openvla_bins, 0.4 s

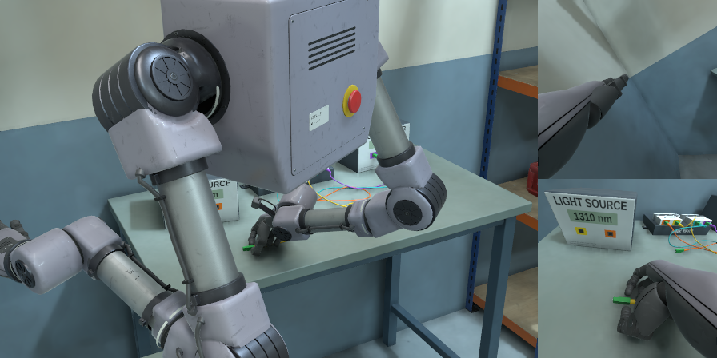R -41 176 1574, -47 84 27, -1 -31 95, 10, tips 16 29 108, 22 64 110, 5 44 74, -11 40 66, -27 37 59. L -431 159 1075, -31 62 73, 68 67 -28, 29, tips 56 -104 74, 30 -143 97, 5 -153 102, -20 -145 97, -44 -122 85. Base. Camera 789, -3 -92 -40

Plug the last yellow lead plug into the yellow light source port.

128 127 128 128 128 128 3 128 132 127 127 122 128 128 128 128 128 128 128 128 128 128 128 128 128 128 128 128 76 128 128 128 128 128 128 128 128 128 128 128 128 128 128 128 128 128 128
